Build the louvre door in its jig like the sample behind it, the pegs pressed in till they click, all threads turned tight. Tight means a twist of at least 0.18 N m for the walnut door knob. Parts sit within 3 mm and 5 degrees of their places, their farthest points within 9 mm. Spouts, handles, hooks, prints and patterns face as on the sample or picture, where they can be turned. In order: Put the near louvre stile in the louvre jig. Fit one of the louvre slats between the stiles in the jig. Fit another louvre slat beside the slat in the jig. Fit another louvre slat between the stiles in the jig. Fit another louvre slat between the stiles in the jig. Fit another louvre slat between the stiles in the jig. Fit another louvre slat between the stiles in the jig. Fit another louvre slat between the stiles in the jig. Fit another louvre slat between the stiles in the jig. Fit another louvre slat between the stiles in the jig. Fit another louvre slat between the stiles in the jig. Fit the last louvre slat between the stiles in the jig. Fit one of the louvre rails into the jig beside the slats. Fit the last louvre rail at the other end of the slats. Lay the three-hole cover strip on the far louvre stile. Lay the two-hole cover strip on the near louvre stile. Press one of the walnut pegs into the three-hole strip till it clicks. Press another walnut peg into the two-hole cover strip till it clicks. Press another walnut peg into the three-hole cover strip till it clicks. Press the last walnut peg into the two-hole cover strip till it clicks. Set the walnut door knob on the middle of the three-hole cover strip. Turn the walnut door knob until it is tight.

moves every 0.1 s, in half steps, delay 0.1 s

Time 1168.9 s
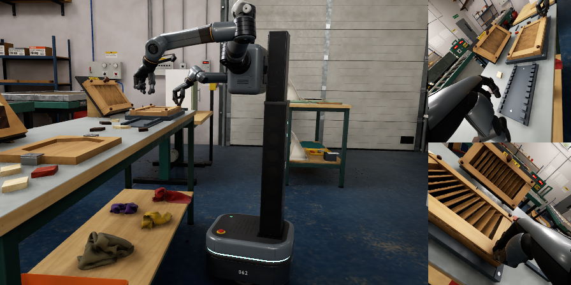C509 R445525813499600500400499508000t516540623i524550625m506549624r487541561e548481860 L428506642500600500570500429026t517483608i527425609m506457574r487459566e529441614

R502522501t501510497r500501499
Rt501508498i500497499
hold
Rr500500501
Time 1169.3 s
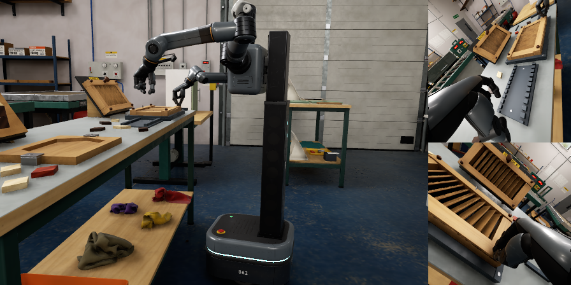C509 R445525813498600500400498508000t516540623i524550624m506549624r487542560e548482859 L428506642500600500570500429026t517483608i527425609m506457574r487459566e529441614

hold
hold
R504516502
R504508502
R504508500t501506498i500498499m500499500
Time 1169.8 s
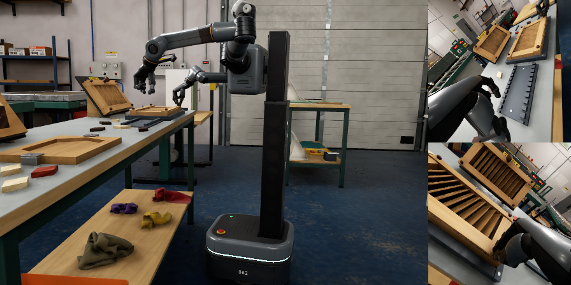C509 R445525813499600500400499508000t516540624i524550625m506549624r487541561e548481860 L428506642500600500570500429026t517483608i527425609m506457574r487459566e529441614

R504508500t501507498
Rt501508497i500497498m500498499
R504508500t501509497i500496498
Rt502510497i500495498m500497498r500500499
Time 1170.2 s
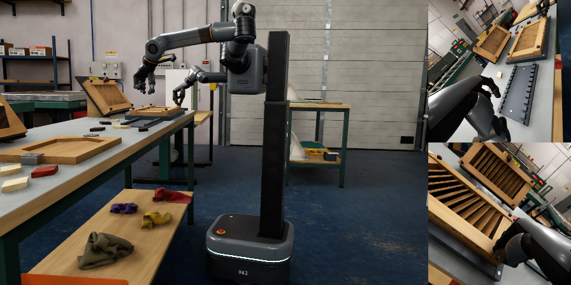C509 R446525813499600500400499508000t516541623i524552625m506549624r487541561e548481860 L427506642500600500570500429026t517483608i527425609m506457574r487459566e529441614

Rt502511497i499493498m500496498r500500498
Rt502512496
Rt501504499i500497499m500499500r500501497
Rt501502499i500499499m500501500r500500499
R504508502t500501499r500500502
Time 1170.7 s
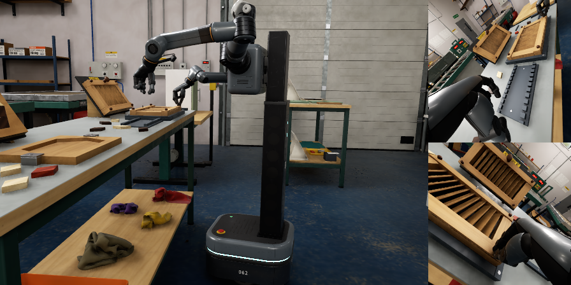C509 R446525813499600500400499508000t516542623i524551625m506549624r487542559e548481860 L427506642500600500570500429026t517483608i527425609m506457574r487459566e529441614

R506508500r500499504
Rt500503499m500499500
Ri500497499r500500501
hold
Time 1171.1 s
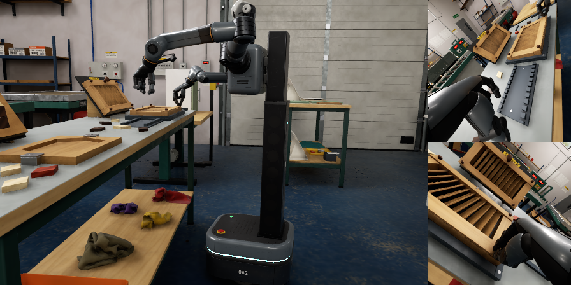C509 R446525813499600500400499508000t516541623i524553625m506550624r487541562e548481860 L427506642500600500570500429026t517483608i527425609m506457574r487459566e529441614

Rt501504499i500496499
R502506501m500499499
R502494501
R500480500
R498470499
R501472498
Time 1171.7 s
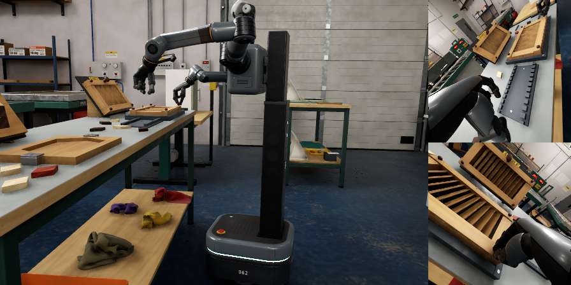C509 R446524813500600500400500508000t517541623i524552625m506550624r487541562e548480860 L427506642500600500570500429026t517483608i527425609m506457574r487459566e529441614

R501484498
hold
Rt500503499
hold
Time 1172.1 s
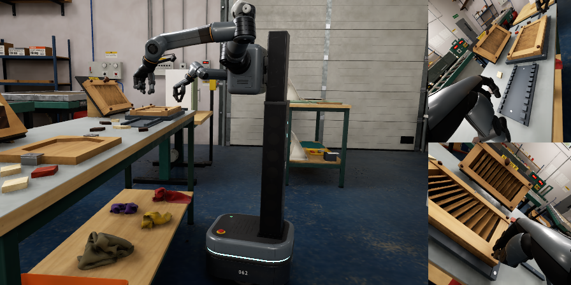C509 R446520813500600500400500508000t517541623i524552625m506550624r487541562e548478860 L427506642500600500570500429026t517483608i527425609m506457574r487459566e529441614

R497500501
R484504502i500498499
R468508504
R456510506
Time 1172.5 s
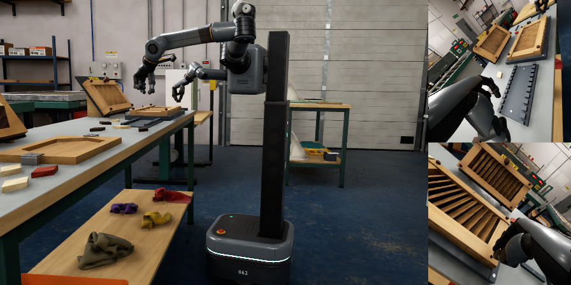C509 R444520813500600500400500508000t516541623i524552625m506550624r487541562e546479860 L427506642500600500570500429026t517483608i527425609m506457574r487459566e529441614

R454512507e464514492
R468518504
R484522502
R497520501
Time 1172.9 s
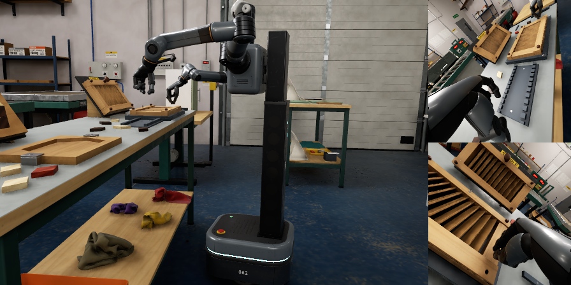C509 R436524814501600500400501508000t516541623i524552625m506550624r487541562e539482858 L427506642500600500570500429026t517483608i527425609m506457574r487459566e529441614

R504514500
R506508500
R506502500
Ri500497499
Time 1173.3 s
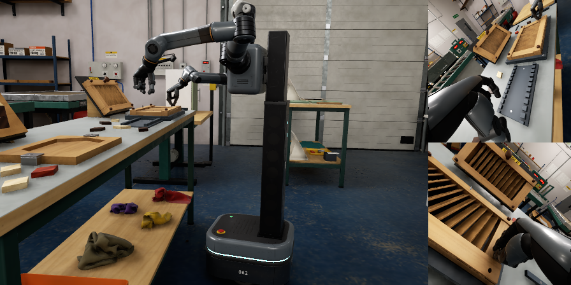C509 R436526814500600500400500508000t516541623i524552625m506550624r487541562e540484858 L427506642500600500570500429026t517483608i527425609m506457574r487459566e529441614

hold
hold
R503500499
hold
hold
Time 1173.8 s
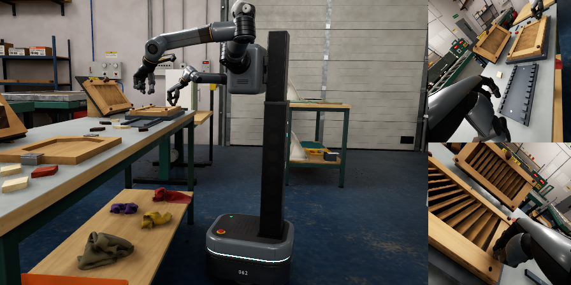C509 R437526814500600500400500508000t516541623i524552625m506550624r487541562e540484858 L427506642500600500570500429026t517483608i527425609m506457574r487459566e529441614

R502500501
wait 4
R502500501
hold
hold
hold
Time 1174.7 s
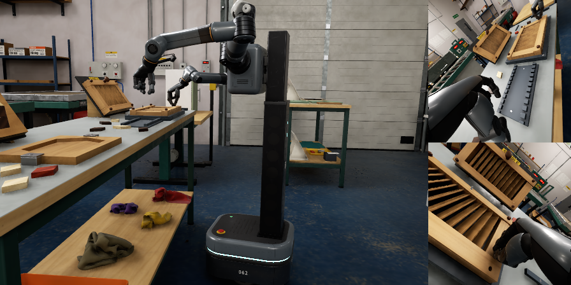C509 R437526814500600500400500508000t516541623i524552625m506550624r487541562e541484858 L427506642500600500570500429026t517483608i527425609m506457574r487459566e529441614

R496486500t500501499i500499499m500501500 L497496518499494502500t500494500i499506500
R492468499t500494500i501506500m500508501r500499502 L494492541499488502500t500489500i499511500
R493446501t500487501i501513501m500515501r500499504 L490486567499480502500t501497499i500502499
R500436504t501485501i501515501m500516501r500499505 L483482588499474502500t500501499i500501499
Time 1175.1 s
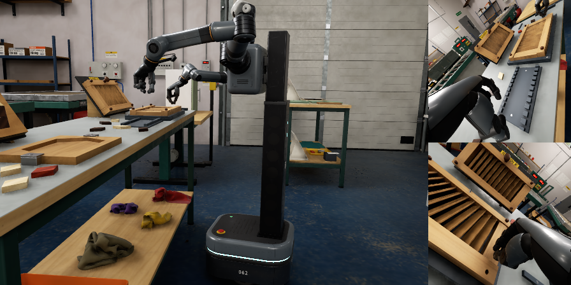C509 R436522814500600500400500508000t516539623i524555624m506554624r487541563e540483858 L426505648500600499574500433016t517476608i526432609m506457574r487459566e529440615

R513444521500498500500i501511500m500511500 L481480598498470504500t500501500i500504500e473486502
R526460541500496500500 L481478603498468504500t500499500i500505500e463492500
R542476565500494500500 L482474607498468504500t500497500i500505500
R554486574500492500500 L483474599498470504500t500495500
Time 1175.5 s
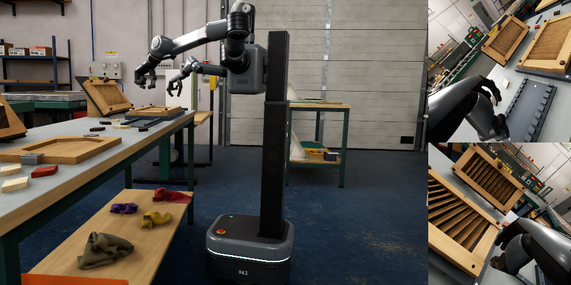C509 R440511820500600500400500506025t517526624i525568625m506568625r487540567e543475860 L422501669498600497587500451015t517477608i526435609m506457574r487459566e523437615

R545492560500494500500 L485480574500478504500
R529496536500496500500e545444497 L491486544499486502500e463490506
R521498524 L492492529500490500500t500500499i500502499e471480512
R521498524500498500500 L494494530500490500500i500500501e472484510
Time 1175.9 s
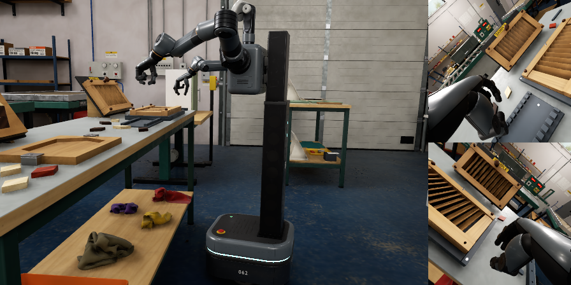C509 R449510832500600500400500502026t517526624i525568625m506568625r487540567e558461861 L419496684497600495593501464010t517472608i526436609m506457574r487459566e511436616

R522496526500496500500 L497492533499490502500i500501500e471496507
R521496528 L497490533499490502500t500501500i500499500
R525496530500496500500 L497490540499488502500t500500501i500499500
R530496532500494500500e511362448 L498488547499486502500t500498501i500499500
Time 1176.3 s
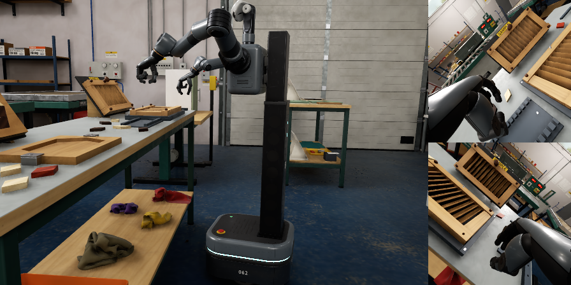C509 R453509837500600500400500499026t517526624i525568625m506568625r487540567e564449859 L419495691497600495596501472010t517473607i525436609m506457574r487459566e505435618

R534496533500494500500 L498490551499484502500
R537492541500494500500 L499490554497484501500
R551494554500492500500 L509490573497478501500
R568494567500490500500 L522492593497472503500
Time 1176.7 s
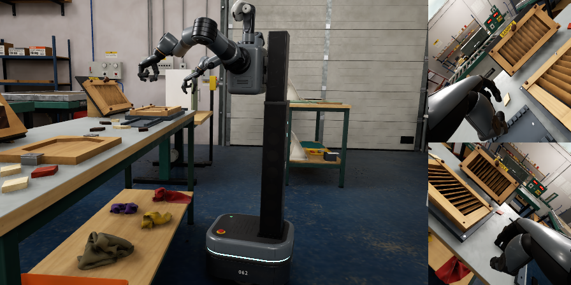C509 R461508845500600500400500494026t517526624i525568625m506568625r487540567e567425848 L418493702497600493599502484009t517472608i526436609m506457574r487459566e491442620

R578494573501488498500 L541502599495470502500
R579494570501486498500 L555512592495470502500
R577494564499484497500 L566520581495470502500
R572496556499484497500 L574528572496474500500e426514599
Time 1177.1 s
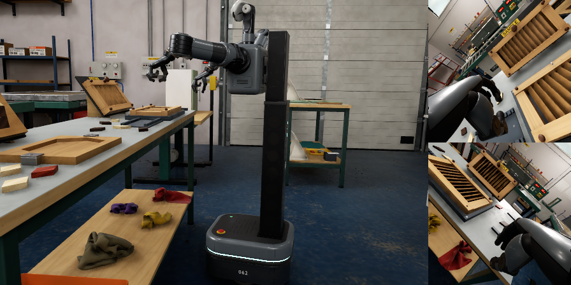C509 R478507861499600501401499486026t517526624i525568625m506568625r487540567e577420842 L428494723497599490600504507009t517471608i526436609m506457574r487459566e466454635

R561498547499486497500 L576534562496478500500e445480592
R550498540499490497500 L573534554497478501500e458458591
R536498528501492498500e516512498 L562530543498482499500e472456579
R525500519e515514500 L552526532498486499500e481460566
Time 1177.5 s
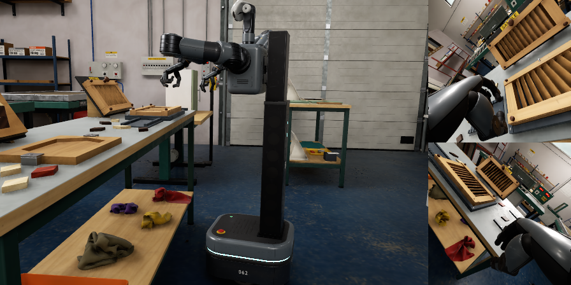C509 R490506871499600500403499477026t517526624i525568625m506568625r487540567e583422840 L444501735498599487597505524009t517471608i526436609m506457574r487459566e453452656

R513500510 L537518522500490500500e490470550
L524512514501494498500e495480533
L512506507501496498500e498490516
hold
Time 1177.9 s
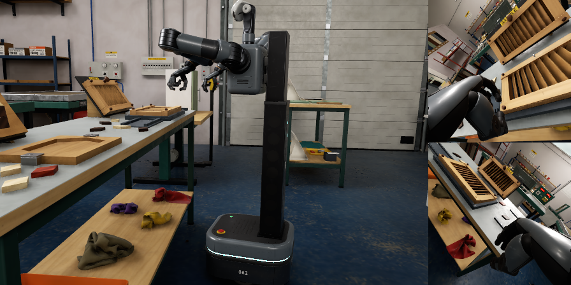C509 R492506873500600500403500476026t517526624i525568625m506568625r487540567e585424840 L451504740499599486595505529009t517471608i526436609m506457574r487459566e450446667

L500500500
hold
hold
B498500494
B494500481
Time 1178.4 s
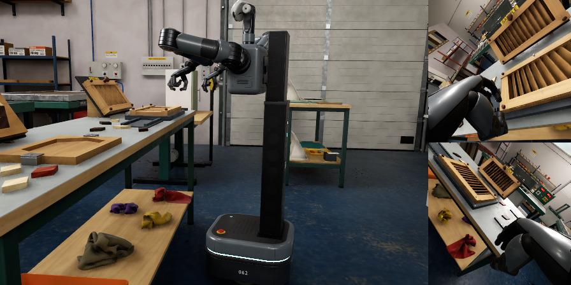C509 R492506873500600500403500476026t517526624i525568625m506568625r487540567e585424840 L451504740499599486595505530009t517471608i526436609m506457574r487459566e450445668

B489500465
R508498501 L506498502 B485501450
B482501439
B479501432
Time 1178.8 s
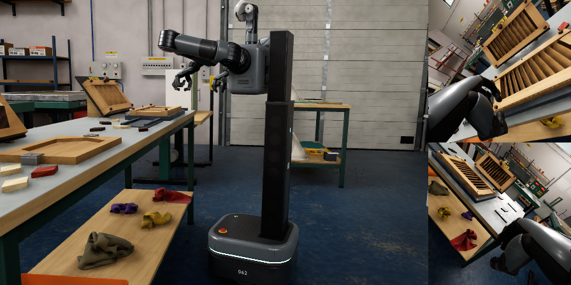C509 R514506877500600500401500487026t517526624i525568625m506568625r487540567e599424835 L458505750498599486598505519009t517471608i526436609m506457574r487459566e449445676

B477502429
R501498498 L501500498 B477502428
B478502430
L500498500 B480501437
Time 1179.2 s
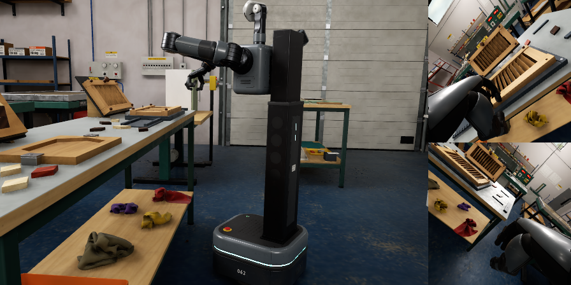C509 R556506879500600500400500508026t517526624i525568625m506568625r487540567e629424820 L474505767495599487600505498009t517471608i526436609m506457574r487459566e449445697

B483501447
R496500498 B487501459
B491501472
R494500500 L496502498 B496500488
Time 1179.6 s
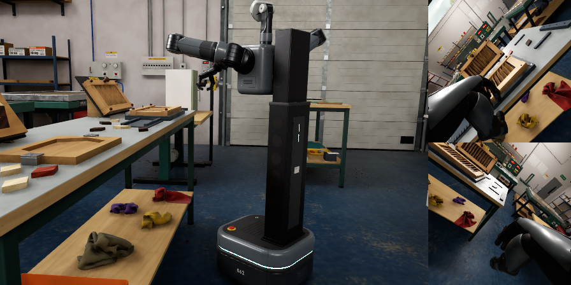C509 R585506875500600500403500523026t517526624i525568625m506568625r487540567e650424804 L487504777493599488598505483009t517471608i526436609m506457574r487459566e452445713

R493500501 L496502498
hold
hold
hold
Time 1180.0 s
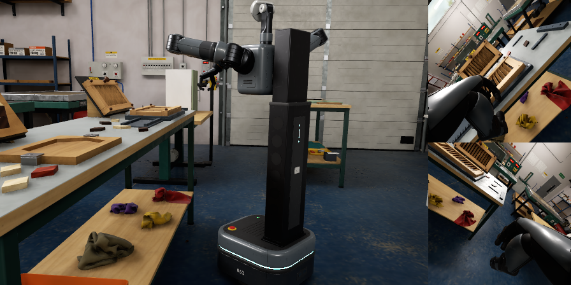C509 R586506875500600500403500524026t517526624i525568625m506568625r487540567e653424802 L488505777493599488598505482009t517471608i526436609m506457574r487459566e452445714

hold
hold
hold
hold
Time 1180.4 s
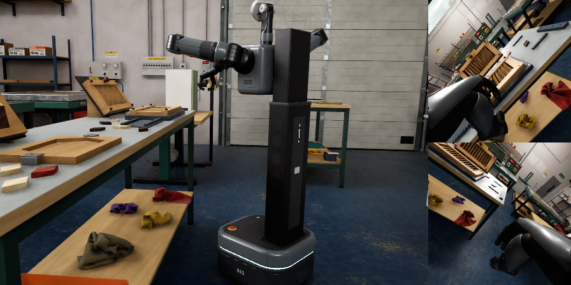C509 R586506875500600500403500524026t517526624i525568625m506568625r487540567e653424802 L488504777493599488598505482009t517471608i526436609m506457574r487459566e452445714

L500518504e503494508
L502540512e508488518
L502566520e514482534
L502584527e521482548
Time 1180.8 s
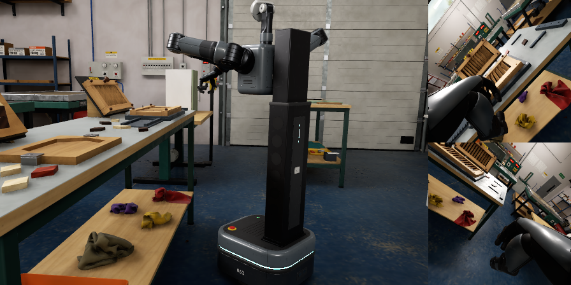C509 R586506875500600500403500524026t517526624i525568625m506568625r487540567e653424802 L488510779493599488598505482009t517471608i526436609m506457574r487459566e453444716

L502594531e516508550
L502598531e514540551
L502602531e514558549
R498500499 L501602529e515562543
